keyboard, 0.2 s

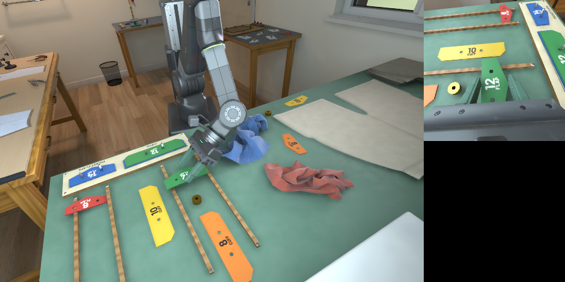R -118 483 479, -68 65 -34, -45 0 89, 54. Base. Camera 1302, -5 61 79, 100 8 0

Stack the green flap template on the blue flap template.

> a21 r27 w3 x8
